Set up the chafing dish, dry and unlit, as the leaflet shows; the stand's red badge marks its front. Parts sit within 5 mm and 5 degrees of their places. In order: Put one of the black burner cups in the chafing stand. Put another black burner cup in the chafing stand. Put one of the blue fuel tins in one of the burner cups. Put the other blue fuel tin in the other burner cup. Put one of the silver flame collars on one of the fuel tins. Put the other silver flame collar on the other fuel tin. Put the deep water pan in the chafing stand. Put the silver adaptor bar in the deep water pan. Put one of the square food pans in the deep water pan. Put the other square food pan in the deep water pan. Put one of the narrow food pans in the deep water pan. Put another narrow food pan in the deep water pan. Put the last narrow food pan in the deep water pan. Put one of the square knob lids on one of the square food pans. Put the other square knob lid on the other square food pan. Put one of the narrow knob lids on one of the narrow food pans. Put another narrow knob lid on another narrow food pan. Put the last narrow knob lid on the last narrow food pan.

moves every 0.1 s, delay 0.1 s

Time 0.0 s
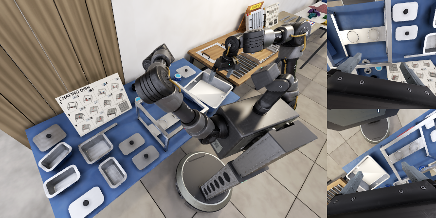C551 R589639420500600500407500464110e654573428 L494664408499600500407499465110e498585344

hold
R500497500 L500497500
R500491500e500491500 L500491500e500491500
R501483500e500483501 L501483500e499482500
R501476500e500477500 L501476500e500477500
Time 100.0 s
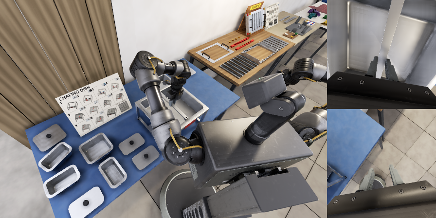C551 R679673428501595531600499498042e728603373 L528697419494600495576507564021e485602392

L501508500
L500505500
L500503500
hold
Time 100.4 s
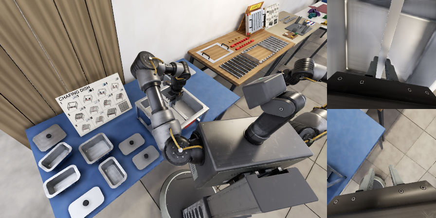C551 R679673428501595531600499498042e728603373 L528699419495600495577507563021e486603392

hold
L500501500500500501519
L500500500
hold
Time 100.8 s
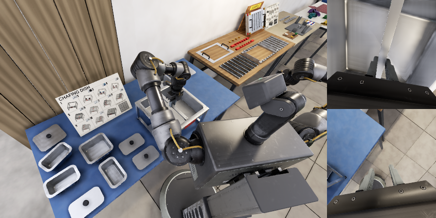C551 R679673428501595531600499498042e728603373 L528699419494600495577508563021e486603392

L499499500501500500500
hold
hold
hold
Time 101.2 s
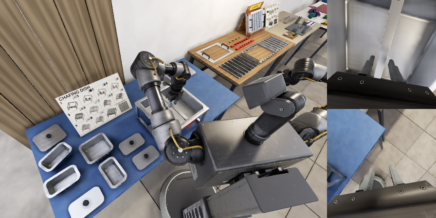C551 R679673428501595531600499498042e728603373 L528699419494600495577507564040e486603392

hold
L500490500
L497479499501500500500
L487469495502502500500
L475467490503504501500
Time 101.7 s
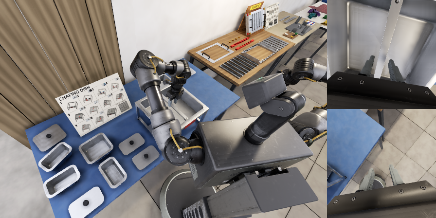C551 R679673428501595531600499498042e728603373 L528695419494600496577507564040e485600391

L460473485505506502500
L448482481506508503500e457484465
L442487479506509503500e452489459
L441488478507509503500e451494455
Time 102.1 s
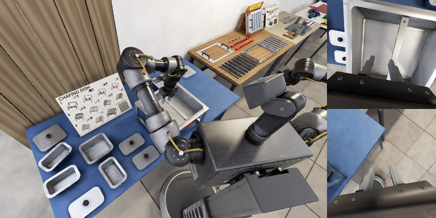C551 R679673428501595531600500499042e728603373 L513684413492600503582505557040e472592379

L442488478507509503500e451500451
L442488478507509503500e453504446
L443488479507509503500e455510443
L443488479507508503500e456516439
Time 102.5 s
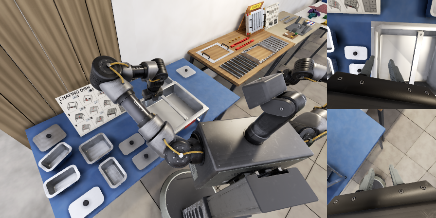C551 R679673428501595531600500499042e728603373 L489679404489598515588503547040e451591359

L447489481507508502500e463520440
L452491482506507501500
L465492487505506501500
L478495492503504501500
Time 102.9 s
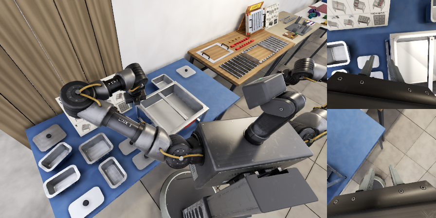C551 R679673428501595531600500499042e728603373 L467675396489596526593501536040e435600334

L489497497
hold
hold
hold
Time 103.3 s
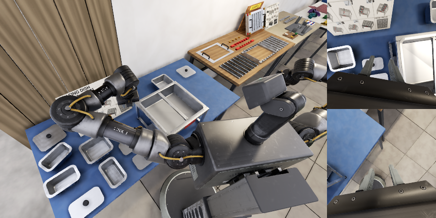C551 R679673428501595531600500498042e728603373 L461673393490595529595500532040e432604326

B501500501
B506500508
B515500520
R499501503 L499501501 B527501535
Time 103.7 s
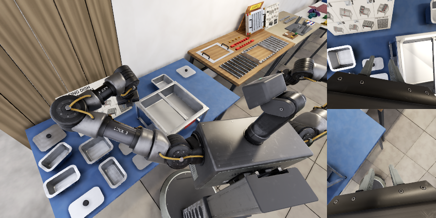C551 R678673429501595531600500499042e727603375 L460673393489595529594500533040e431604326

B538502549
R496501505 B547503560
L497502502 B553503567
B557504572
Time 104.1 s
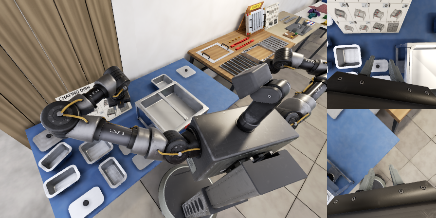C551 R657673455496595531599500513042e713603408 L446673389485595527589501546040e426604319

B558504574
B557504573
B554503568
B548503562
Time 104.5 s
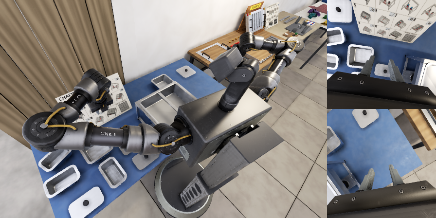C551 R616673490490595529594500534042e680603456 L424673380480595523577501564040e420604307

B541502553
B530502539
R503499497 B520501524
L503498499 B508501510
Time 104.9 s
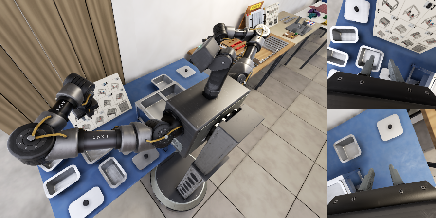C551 R581674509486595527588499548042e651603485 L409674371477595520566500575040e417604298

R505499498 L504498500
hold
hold
hold
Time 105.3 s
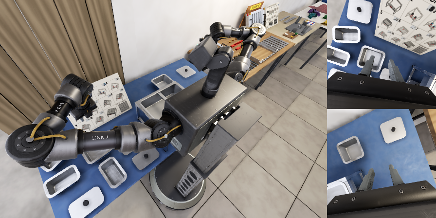C551 R579673511485595527587500549042e648603488 L409673370476595520565500576040e417604298

hold
hold
hold
hold
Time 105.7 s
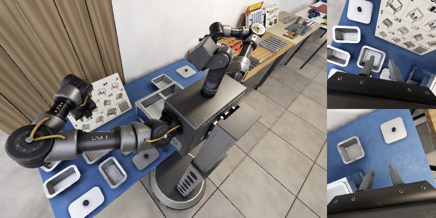C551 R578673511485595527587499550042e648603488 L408674370477595519565500576040e417604298

hold
hold
R490508501499506499532 B500500500
R480517502497514499500
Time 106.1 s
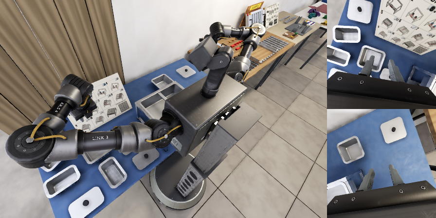C551 R578673511485595527587499550042e648603488 L408673370476595519565500576040e417604297

R466528503495522499500
R455535504494528499500
R448541503493533499500
R446542503492535499500
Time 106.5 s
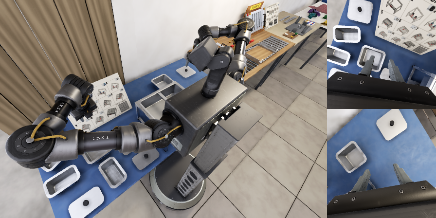C551 R566684512494597524597500523073e627599496 L408673370476595519565501576040e417604297

R446543503492535501500e423517512
R446543503493535502500
R446542503493535503500
R445541503493534504500
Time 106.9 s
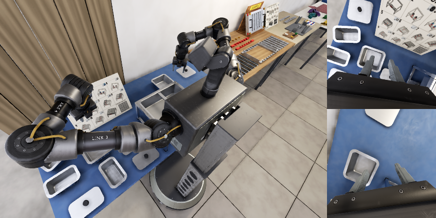C551 R543701513504599514596500473074e595606501 L408673370476595519565501576040e417604298

R447540503494533505500
R452536503495530505500
R463528502496523504500
R475518502498516503500
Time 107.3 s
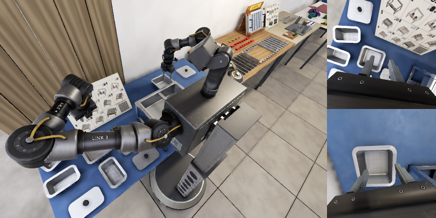C551 R521718514503600502574499432074e573622501 L408673370476595519565501576040e417604297

R488508502
R496502501500503502500
hold
hold
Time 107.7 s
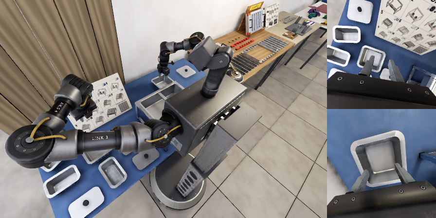C551 R515723514500600500563500422074e568627499 L408673370476595519565500576040e417604297

hold
hold
R501509501500499500500
R503520502
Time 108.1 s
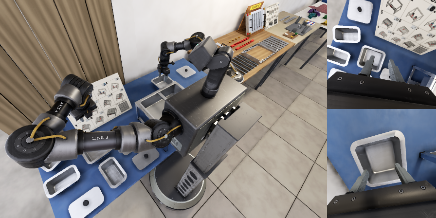C551 R515723515500600500563500422074e568627499 L408673370476595519565500576040e417604297

R503531501500499499500
R502535501
R501531500
R501521500501500501536
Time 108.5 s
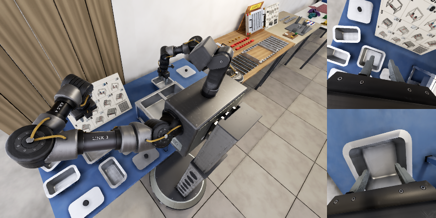C551 R515734515501600500564499423074e566635499 L408673370476595519565500576040e417604297

R500510500
R500504500500500500500
R500501500
hold
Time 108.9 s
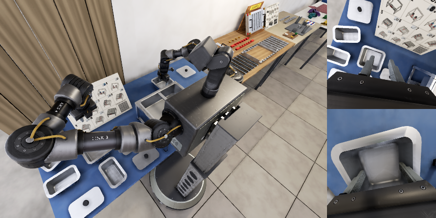C551 R516740515500600500564500423098e566639499 L408673370476595519565500576040e417604297

hold
hold
hold
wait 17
R500492500e500491499
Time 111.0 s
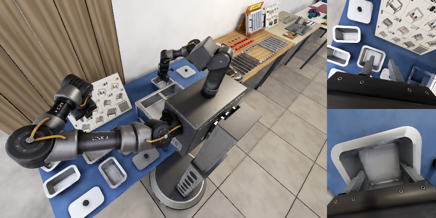C551 R516740515500600500564500423099e566639499 L408673370476595519565500576040e417604297

R500484500e500486501
R499473500e503480503
R501469499e506478503
R500473500
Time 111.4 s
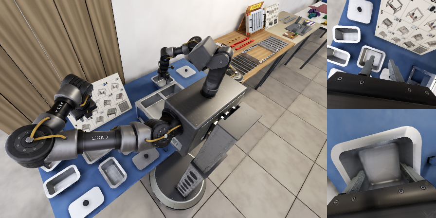C551 R516733515500600500564500423099e566634499 L408674370476595519565500576040e417604298

R500481500
R500491500
hold
hold
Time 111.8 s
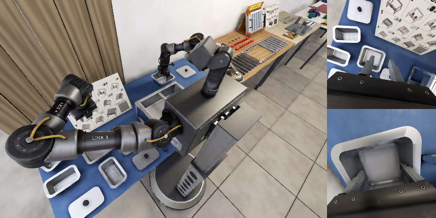C551 R515726515500600500564500423099e568629499 L408673370476595519565500576040e417604297

hold
hold
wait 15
R492492495500493500500
R482484489500485500500
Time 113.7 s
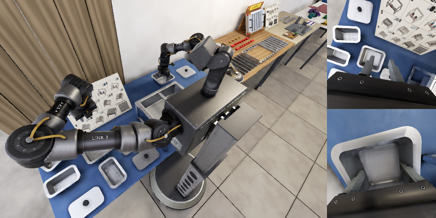C551 R515726515500600500564500423099e568629499 L408673370476595519565500576040e417604297

R470474481500476500500
R463469475500470500500
R460466471500465500500
R462465470500463500500
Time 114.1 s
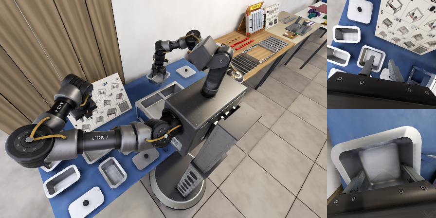C551 R503716507500600500588500452099e559622495 L408673370476595519565501576040e417604298

R467466470500463500500
R471467469500462501500e477469476
R475468468500462501500
R478468468500463500500
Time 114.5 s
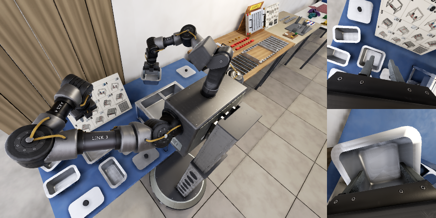C551 R489703494500600500600500505099e548611485 L408673370476595519565501576040e417604298

R482469467500463500500
R486471466500463500500
R490474466500463500500
R494478465500463500500
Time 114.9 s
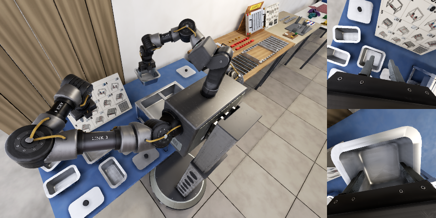C551 R482690480500600500583500555099e542599476 L408673370476595519565500576040e417604298

R498484464500462500500
R502489463500462500500
R506494463500463500500
R510496462500463500500e502482487
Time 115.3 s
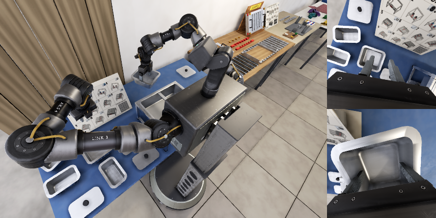C551 R482685465500600501542499591099e541591469 L408673370476595519565500576040e417604298

R514497462499463500500e503481487
R517496461499463500500e504482488
R522497460500463499500
R525497459500463499500
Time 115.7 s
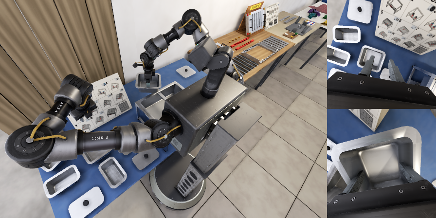C551 R488684449500600500489500599099e542583464 L408673370476595519565500576040e417604297

R527497461500465500500
R527497465499469500500
R523497473499476500500
R516498482500484499500
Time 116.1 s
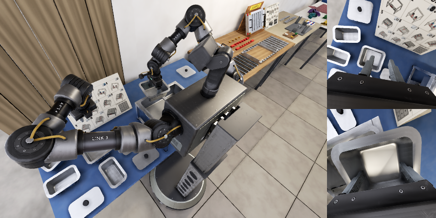C551 R498683434500600500444499583099e544577460 L408673370476595519565500576040e417604297

R508499491500492499500
hold
hold
hold
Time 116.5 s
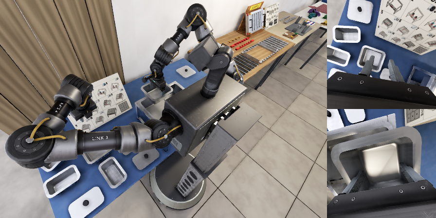C551 R501683430500600501435500576099e544575458 L408673370476595519565500576040e417604297

hold
hold
hold
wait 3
R499501488
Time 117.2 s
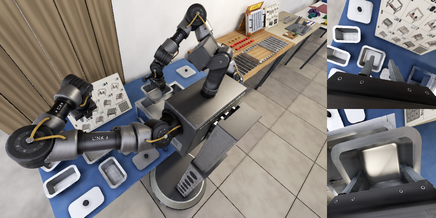C551 R501683431500600500436500577099e544575458 L408673370476595519565500576040e417604297

R496505476e487501486
R495515472500501500500e480508484
R496524476e478515488
R498534487e478523495
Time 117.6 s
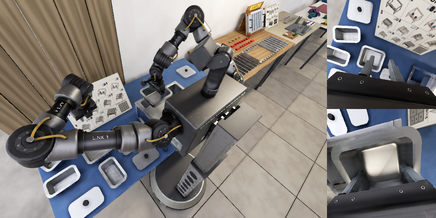C551 R500686423500600500436500577099e539577454 L408673370476595519565501576040e417604298

R500538497
R501537501e483531509
R500530500e487531513
R500521500500500501500
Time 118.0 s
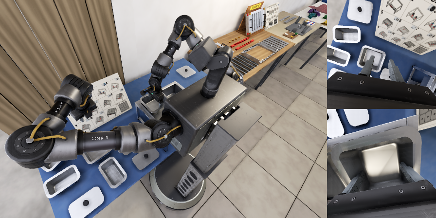C551 R500701420500600500437500577099e531588454 L408673370476595519565500576040e417604297

R500513499
R501506499
hold
R501502500
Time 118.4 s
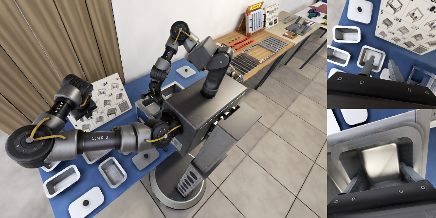C551 R499707420500600500437500577099e528595456 L408673370476595519565500576040e417604298

hold
R501502500500500500490
R501501500500500500490
R501500500500500500490
R500498500500500500491
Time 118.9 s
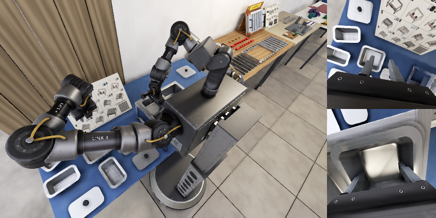C551 R500707420500600500436500577089e528595456 L408673370476595519565500576040e417604297

hold
hold
hold
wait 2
R501488500
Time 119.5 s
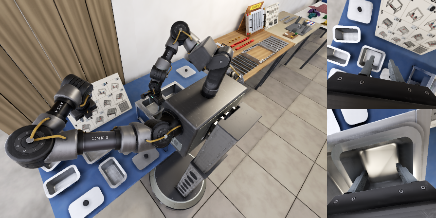C551 R500707420500600500436500577080e528595456 L408673370476595519565500576040e417604297

R501475500
R501461503500502501500
R503454508500504501500
R509459522499509501500
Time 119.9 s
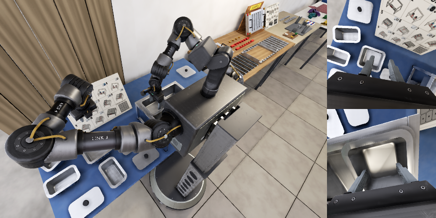C551 R500698420500600500437500578080e532588456 L408673370476595519565500576040e417604297

R515471536498515502500
R520484550498521503500e545489537
R525491558498524504500e550494540
R529493558498526504500e554498540
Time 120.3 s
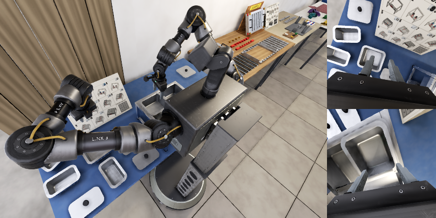C551 R505685433496600498454500589080e548579467 L408673370476595520565500576040e417604297

R532493556499527504500e557501537
R535493556500527505500e561502532
R537494555500527505500e563503526
R539494553500527505500
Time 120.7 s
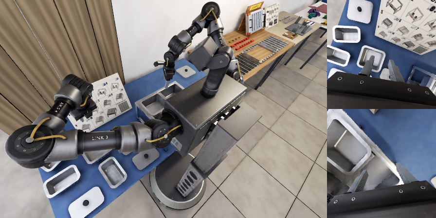C551 R518682457489599499490500600080e572579483 L408673370477595519565500576040e417604297

R541494552500528504500e566514522
R544493550501528504500e567518518
R547493548502528504500e568523515
R549493545503527504500e565522507
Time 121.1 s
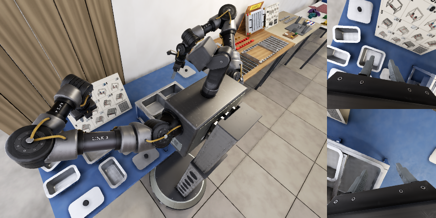C551 R534679479483598504530501595080e600584492 L408673370476595520565500576040e417604297

R551493543503527504500e562518499
R553493541504527503500
R554493538504526503500
R553494534504525502500
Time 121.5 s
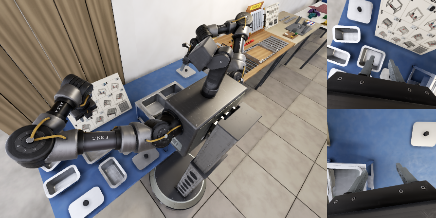C551 R555676497480597515564501577080e627593493 L408673370476595519565500576040e417604297

R548494530503522502500
R537495522503516501500e530513490
R525496514502511500500e518506492
R512497507
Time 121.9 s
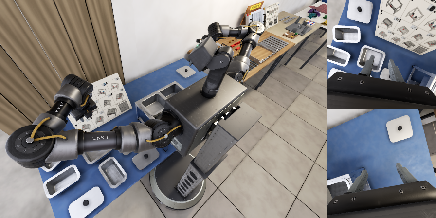C551 R575674509483595525584502554080e646601488 L408673370476595519565500576040e417604297

R503499503501502499500
hold
R500500500
B499500500
